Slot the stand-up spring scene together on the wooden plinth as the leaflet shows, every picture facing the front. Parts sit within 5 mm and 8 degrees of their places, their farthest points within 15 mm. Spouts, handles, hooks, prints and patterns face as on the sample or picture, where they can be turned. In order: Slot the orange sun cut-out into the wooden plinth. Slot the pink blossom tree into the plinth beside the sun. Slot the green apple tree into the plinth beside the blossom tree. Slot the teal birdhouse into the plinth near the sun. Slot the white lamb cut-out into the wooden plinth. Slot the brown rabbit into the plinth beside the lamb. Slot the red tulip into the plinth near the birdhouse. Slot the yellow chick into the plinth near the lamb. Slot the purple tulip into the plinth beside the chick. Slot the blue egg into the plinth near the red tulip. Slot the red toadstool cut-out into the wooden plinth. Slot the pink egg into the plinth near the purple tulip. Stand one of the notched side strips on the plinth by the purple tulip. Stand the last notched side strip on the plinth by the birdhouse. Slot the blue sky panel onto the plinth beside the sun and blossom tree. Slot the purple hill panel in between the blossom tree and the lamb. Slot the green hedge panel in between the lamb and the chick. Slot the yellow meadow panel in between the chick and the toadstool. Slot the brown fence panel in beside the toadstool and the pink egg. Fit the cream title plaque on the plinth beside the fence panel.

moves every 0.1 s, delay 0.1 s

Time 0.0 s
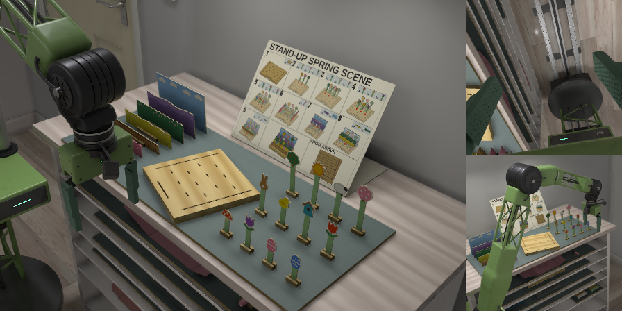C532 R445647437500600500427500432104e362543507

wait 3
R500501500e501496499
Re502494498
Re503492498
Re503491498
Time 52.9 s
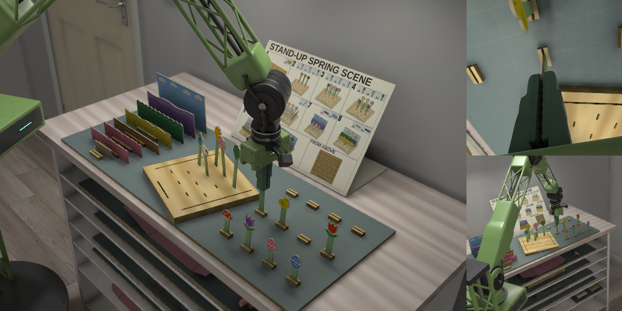C532 R518682501500600500427500431002e442533521

R500463500
R500454500
R495448504
R489448508500502500500
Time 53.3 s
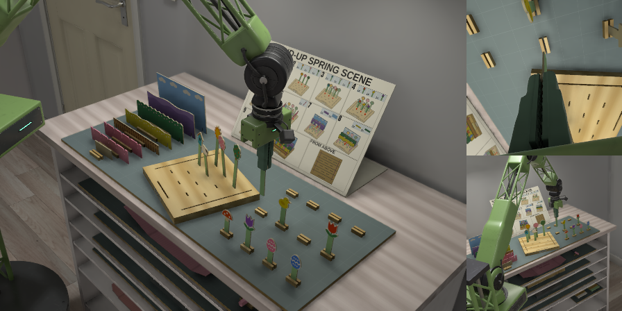C532 R518663501500600500427500431002e433523523

R481453514500505500500
R473461520500509500500
R465472526500513501500
R461484530500515501500
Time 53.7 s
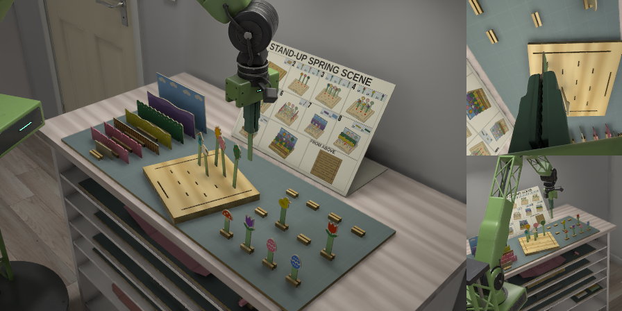C532 R507646510500600500419500441002e419510530

R461502530500514501500
R464519526501512500500
R476537518501507500500
R487548510
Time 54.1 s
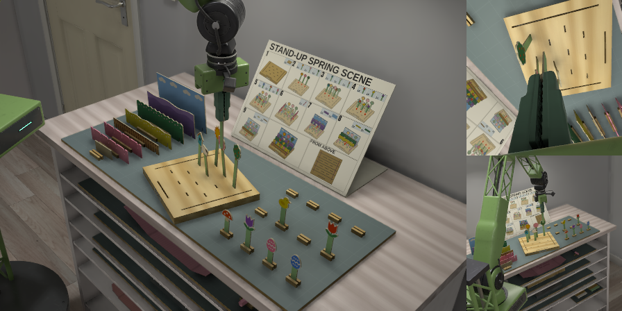C532 R493650520501600500411501455002e413504535

R495553504
R498548501
R500537500
R500525500
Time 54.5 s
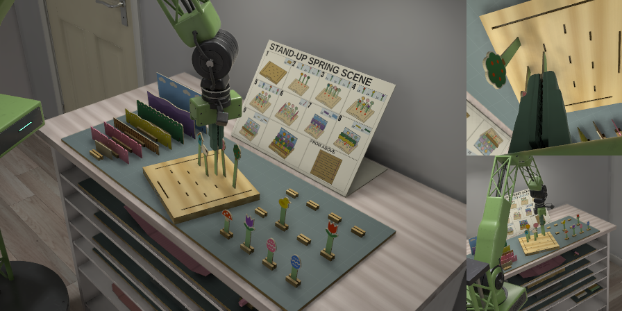C532 R491671522500600501410500456002e424513534

R500511500
hold
hold
hold
R500503500
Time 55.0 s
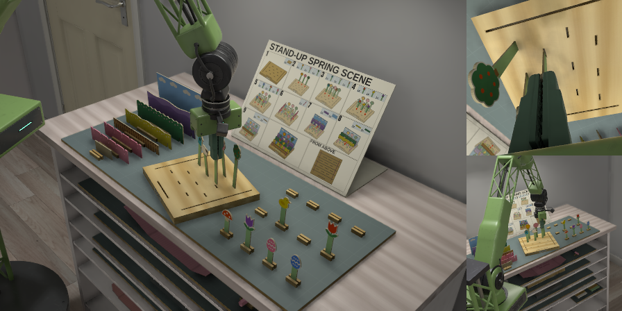C532 R491676522500600500410500456002e428516534

R500505500
R500506499
R500505499
R500505500
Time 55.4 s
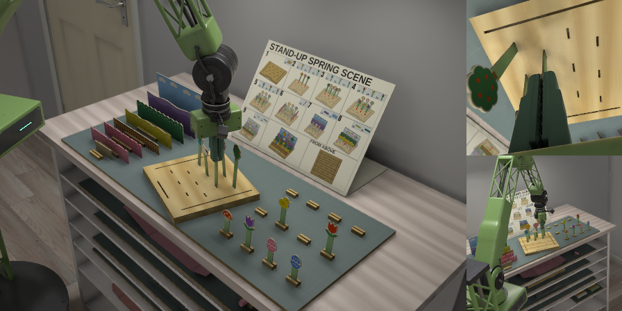C532 R491678522500600500410500456002e429518533

R500505501500500501500
R501507501499500503500
R503508501497500504500
R502505501498500503500
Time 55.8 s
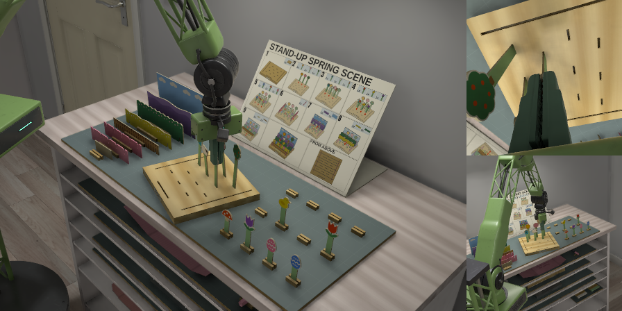C532 R491680522497600499410497456002e432520534

hold
hold
R501501500
R500501500500500500510
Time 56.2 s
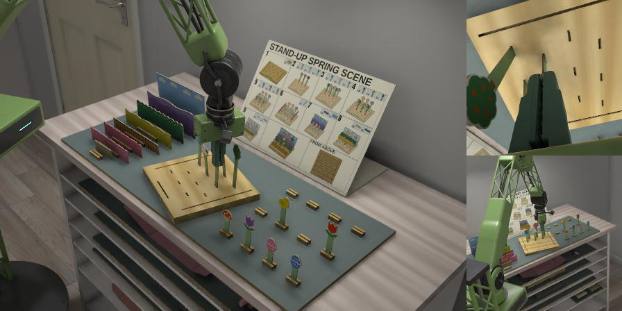C532 R492681522496600498410495456002e433521534

R500501500
hold
hold
hold
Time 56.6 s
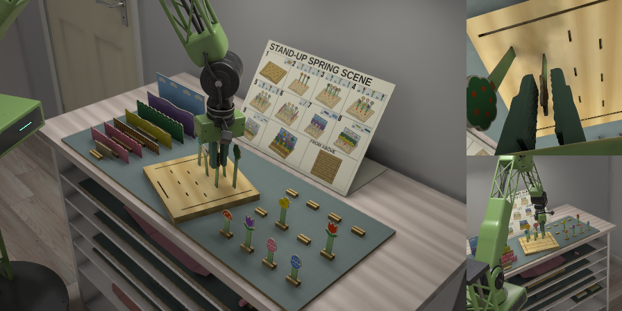C532 R492681522495600498410495456016e433521534

hold
R501491500
R501480500
R501468501
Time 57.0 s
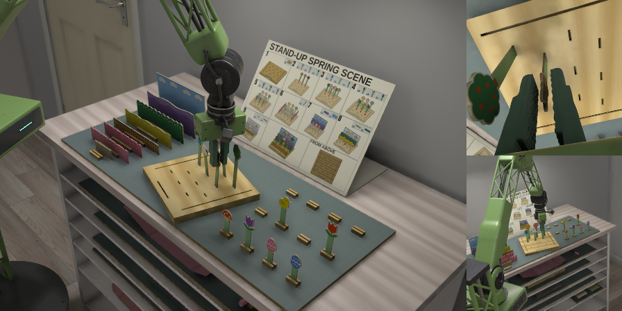C532 R492677522496600498410495456016e430518535

R502462500
R506466497
R511476491
R522487481500498500500
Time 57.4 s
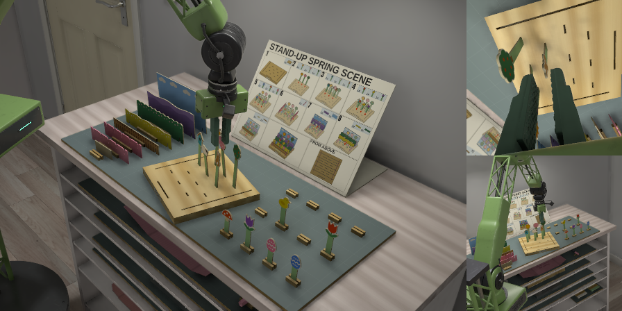C532 R495663521496600498410495456016e423512535

R531494471500496500514
R537500465500495500500
R539503464500494499500
R539504464500494498500
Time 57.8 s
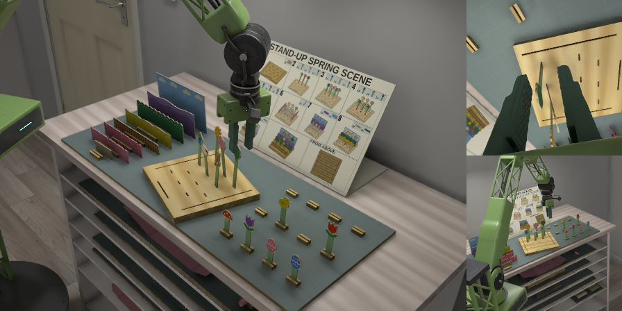C532 R509662507496600498414496449030e430519527

R538505464501493498500
R539506465501493499500
R538507464500494499500
R538508465500494498500
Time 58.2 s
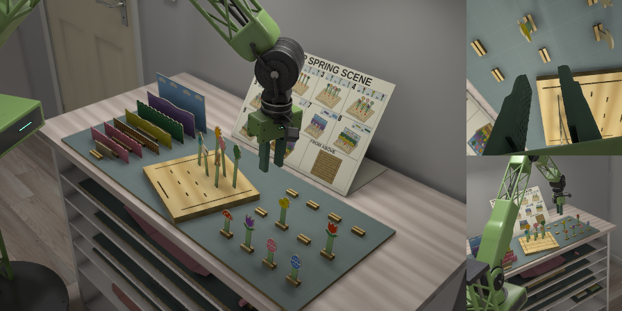C532 R526664491497600499419497441030e439531518

R538508464500493498500
R539509464500493499500
R538511465500494499500
R535514467500495499500
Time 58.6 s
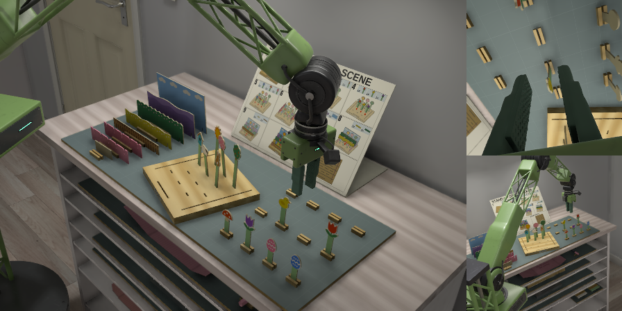C532 R542668475499600500425499434030e449546508

R532515471500496499500
R523516479
R513514488500500499500
R505507496
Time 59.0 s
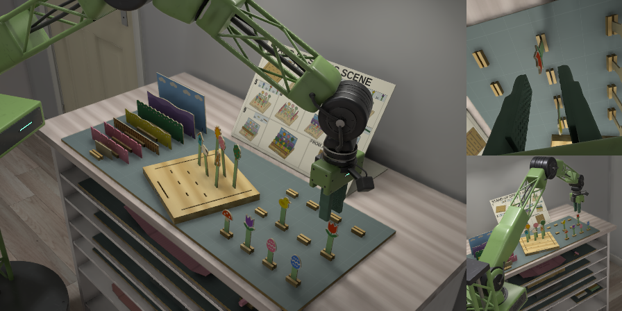C532 R552674465499600500428500431030e455559502

hold
R500500500
hold
R500501500
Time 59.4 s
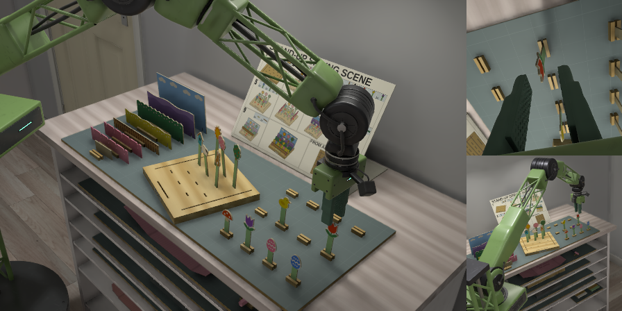C532 R552675465500600500428500431030e456560502

R500505500
R500512500
R500522500
R500528500
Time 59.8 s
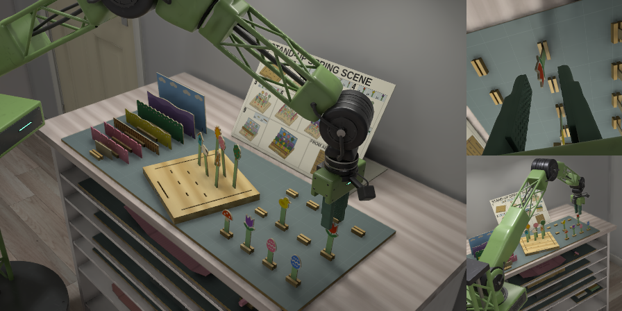C532 R552680465500600500428500431030e457562501

R500525500
R499516501
R499507501
R500503500
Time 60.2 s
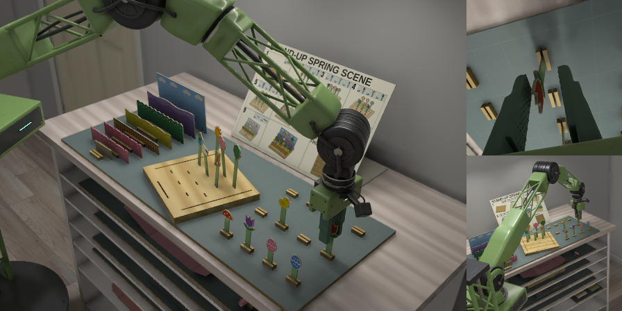C532 R552688465500600500428500431030e459566501

hold
R500500500500500500470
hold
hold
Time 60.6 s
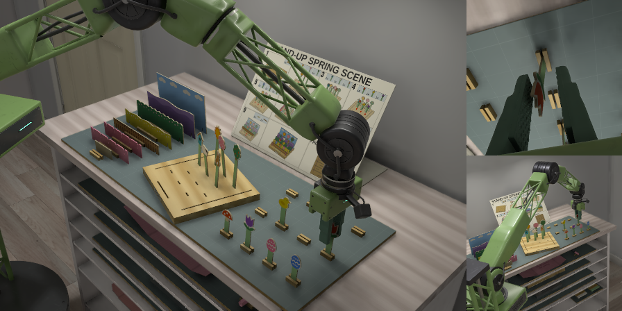C532 R552688465500600500428500431014e459566501

hold
hold
hold
hold
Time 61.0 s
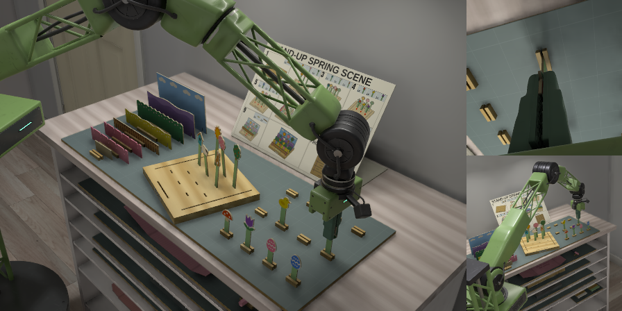C532 R552688465500600500428500431002e459566501

hold
hold
hold
R500490500
R500479500
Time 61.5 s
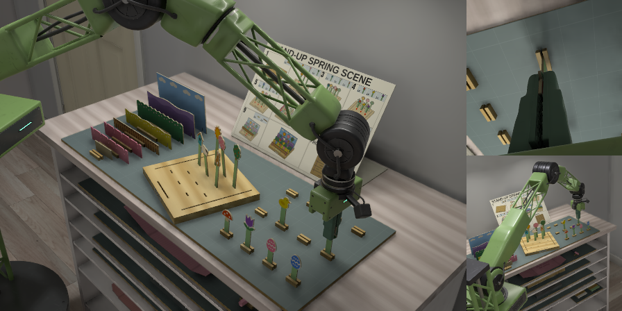C532 R552688465500600500428500431002e458565501

R495467504
R489461510
R479460519500501500500
R471466525500502500500
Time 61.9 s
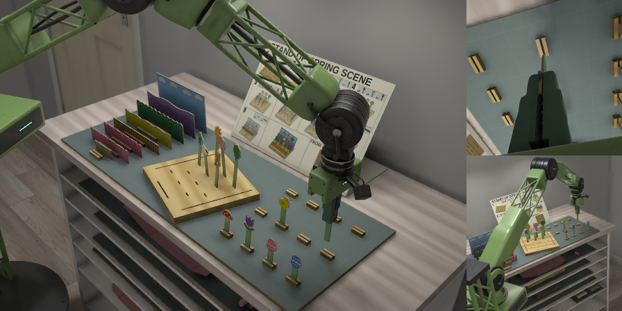C532 R549673468500600500427500431002e452552505

R466473529500503501500
R464477531500504501500
R463481533501505500500
R462484534501505500500
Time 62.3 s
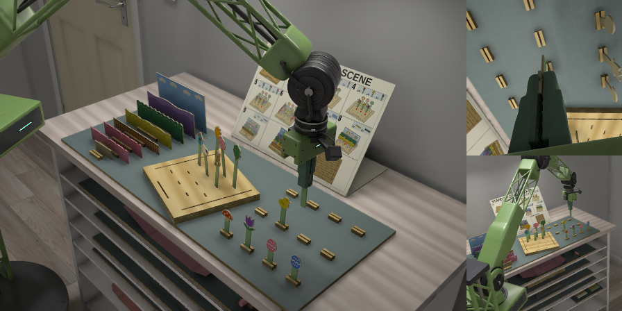C532 R536663480500600499425500434002e443538511

R461486533500505501500
R462488534500505501500
R462489535500505501500
R461490534501505501500
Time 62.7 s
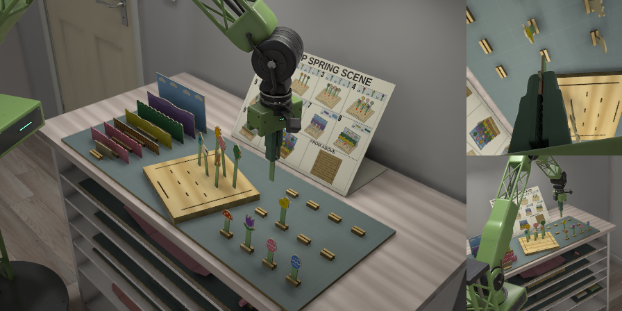C532 R518656496501600500419500441002e429520523

R461491534501505500500
R460492535500505500500
R460494535500505501500
R461497535500505501500
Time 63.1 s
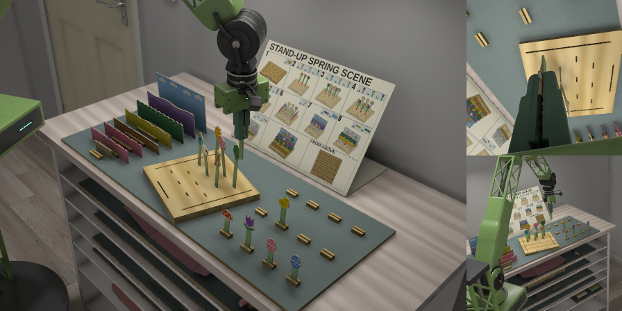C532 R501653512501600500415500447002e418508532

R461500534501505500500
R461504535501505500500
R462510533500505501500
R464518532500503501500
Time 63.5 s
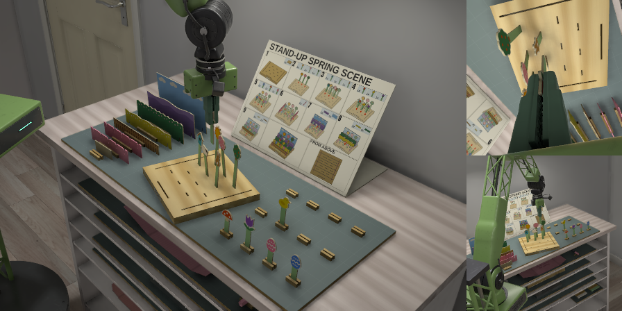C532 R486653525501600500412501453002e411503538

R470529526
R478539520500501500500
R488546511
R495545504
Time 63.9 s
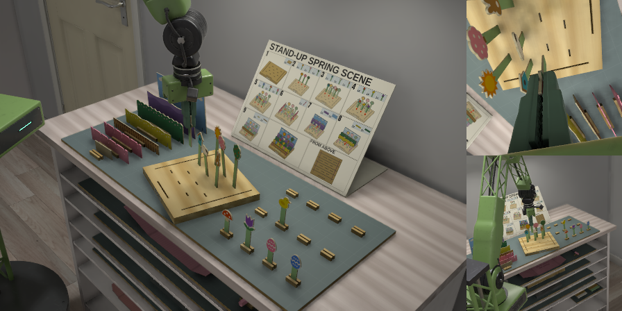C532 R473665537501600500410500456002e413503544

R499535500
R500523500
R500511500
hold
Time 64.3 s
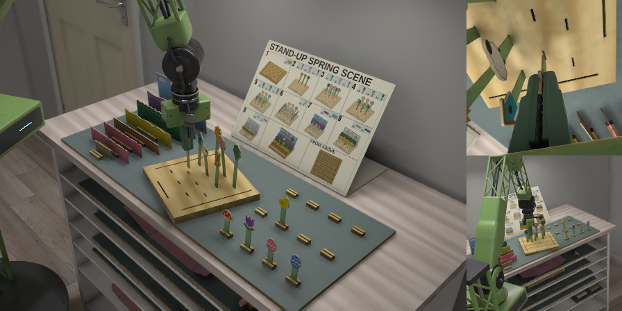C532 R472681538500600500410500456002e425512543

hold
hold
hold
R500502500
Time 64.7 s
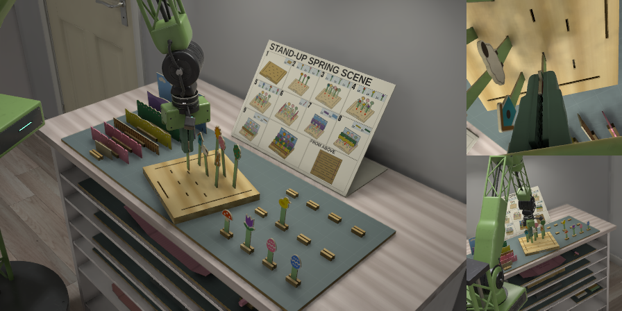C532 R472681538500600500410500456002e425512543

R500505500
R500506500500500501500
R500505500
R500505500
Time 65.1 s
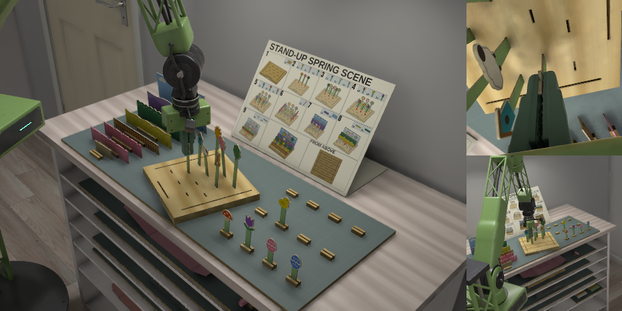C532 R472683538500600500410499456002e426514543

R500505500
R501507501499500502500
R501508501498500504500
R502506501498500504500
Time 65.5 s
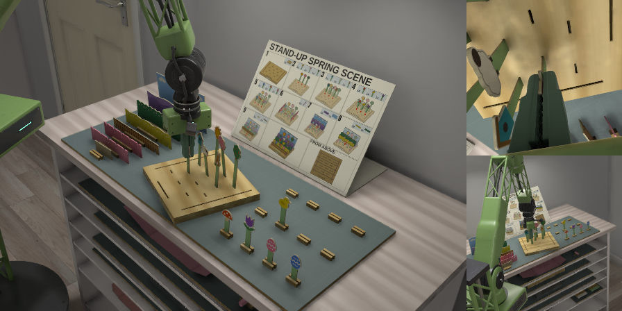C532 R473686538497600498410496456002e430517544

hold
hold
R500501500500500500510
hold
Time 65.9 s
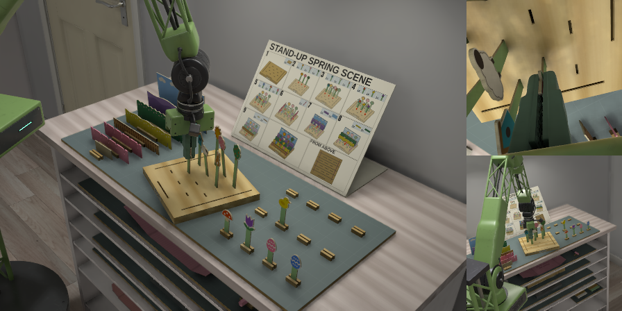C532 R473686538495600497410494456006e430517544

hold
hold
hold
hold
R500490500
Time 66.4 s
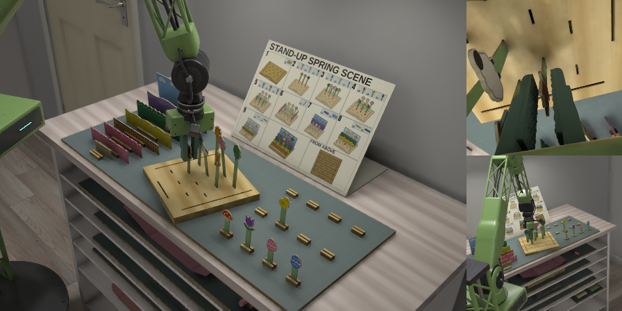C532 R473686538495600497410494456016e430517544

R501479500
R502464500
R505456499
R512454493500499499500
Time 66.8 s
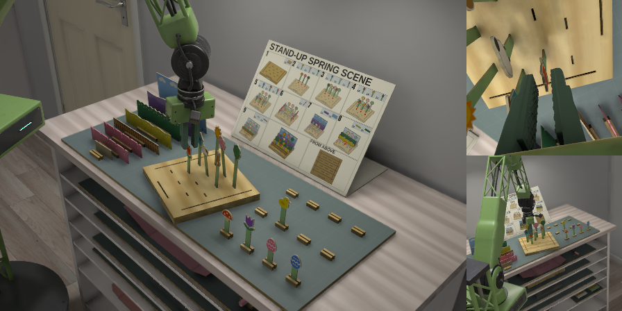C532 R474673538495600497410494456016e420509545

R521460484500498499514
R532473474501496500500
R538484469501494500500
R541494466500493499500
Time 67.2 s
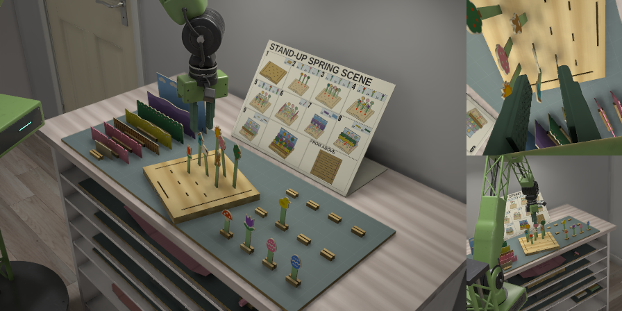C532 R486660528496600498413495451030e417507540

R541499465500493498500
R541504464501493498500
R541507464501492499500
R541509465500492499500
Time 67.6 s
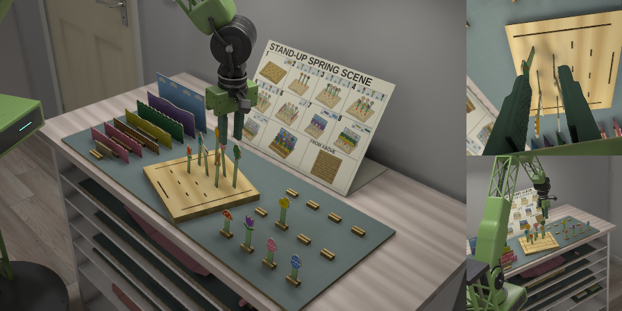C532 R501660514498600499418497443030e423512533

R540510466500493498500
R539513466501493498500
R538516466501493499500
R535522469500495499500
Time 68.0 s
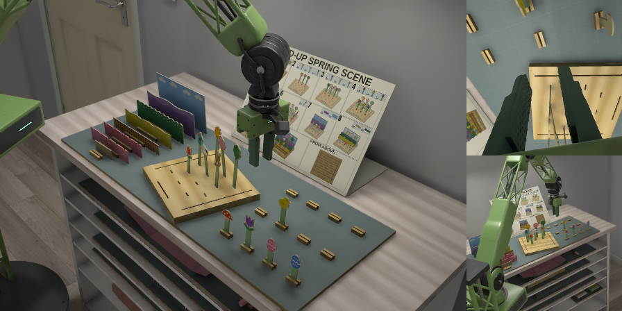C532 R520666497499600500426499433030e436527521

R531525474500497499500
R519524484
R509520492
R503510498
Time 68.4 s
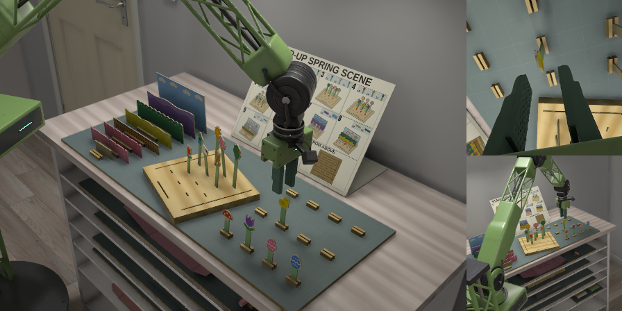C532 R529676489499600500427500431030e445538515

hold
hold
hold
R500506501
R500513501
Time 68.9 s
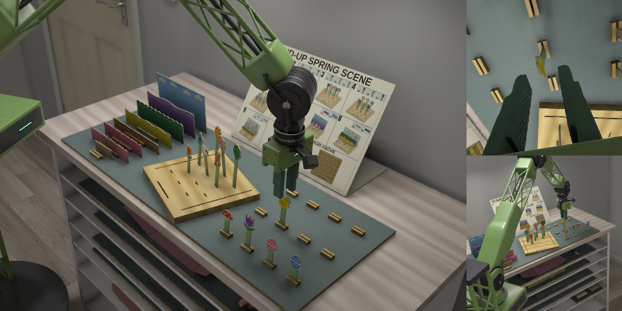C532 R529676489500600500427500431030e445539515

R500522500
R500528500
R500525500
R500517500
